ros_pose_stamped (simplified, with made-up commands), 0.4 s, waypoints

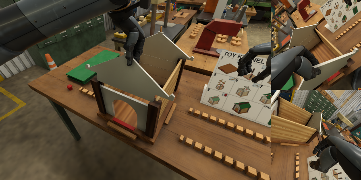R 482 -376 312, 0 0 -100, 90 43 0, 23, tips 16 27 124, 25 67 125, 6 66 124, -14 66 121. L 513 12 347, -28 14 -95, -81 50 31, 3, tips 17 -35 123, 24 -55 125, 6 -55 124, -13 -54 120. Base. Head 0 43. Camera 133 0 569, 73 0 -68, 0 -100 0
right_pose: {position: {x: 0.4816, y: -0.3759, z: 0.3124}, orientation: {x: -0.536, y: -0.844, z: -0.001, w: 0.001}}
right_gripper: {position: 0.0231}
right_thumb: {thumb_x: 0.0162, thumb_y: 0.0269, thumb_z: 0.1236}
right_index: {index_x: 0.0253, index_y: 0.0665, index_z: 0.1245}
right_middle: {middle_x: 0.0056, middle_y: 0.0664, middle_z: 0.1243}
right_ring: {ring_x: -0.0143, ring_y: 0.0664, ring_z: 0.1209}
left_pose: {position: {x: 0.5128, y: 0.0119, z: 0.3472}, orientation: {x: 0.482, y: -0.862, z: -0.132, w: 0.089}}
left_gripper: {position: 0.0033}
left_thumb: {thumb_x: 0.0170, thumb_y: -0.0351, thumb_z: 0.1233}
left_index: {index_x: 0.0242, index_y: -0.0550, index_z: 0.1252}
left_middle: {middle_x: 0.0056, middle_y: -0.0548, middle_z: 0.1243}
left_ring: {ring_x: -0.0132, ring_y: -0.0539, ring_z: 0.1202}
base: {forward: 0.0000, left: 0.0000, turn_left: 0.000}
head: {pan: 0.001, tilt: 0.749}

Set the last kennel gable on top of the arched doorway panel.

right_pose: {position: {x: 0.4820, y: -0.3758, z: 0.3126}, orientation: {x: -0.532, y: -0.847, z: -0.001, w: 0.003}}
right_gripper: {position: 0.0238}
right_thumb: {thumb_x: 0.0163, thumb_y: 0.0269, thumb_z: 0.1236}
right_index: {index_x: 0.0255, index_y: 0.0668, index_z: 0.1244}
right_ring: {ring_x: -0.0145, ring_y: 0.0664, ring_z: 0.1208}
left_pose: {position: {x: 0.5146, y: 0.0125, z: 0.3455}, orientation: {x: 0.471, y: -0.867, z: -0.127, w: 0.098}}
left_gripper: {position: 0.0000}
left_thumb: {thumb_x: 0.0236, thumb_y: -0.0761, thumb_z: 0.1003}
left_index: {index_x: 0.0222, index_y: -0.0288, index_z: 0.1112}
left_middle: {middle_x: 0.0056, middle_y: -0.0447, middle_z: 0.1193}
left_ring: {ring_x: -0.0132, ring_y: -0.0478, ring_z: 0.1174}
base: {forward: 0.0003, left: 0.0000, turn_left: -0.001}
